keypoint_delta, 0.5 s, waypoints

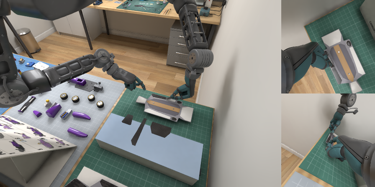R -56 571 549, 18 98 -7, 92 -19 -34, 0, tips 33 78 95, 29 110 121, 6 40 64, -10 38 58. L 149 559 486, -73 67 10, -65 -73 21, 0, tips 15 -43 124, 16 -53 125, 7 -45 63, -11 -43 56. Base. Camera 1470, -2 74 67, 100 2 0

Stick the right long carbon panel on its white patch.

R526504489500500499500500499t500500500i500500500m500500500r500500500 L500500500t502489496i502508496m500500500r500500500 B500500500
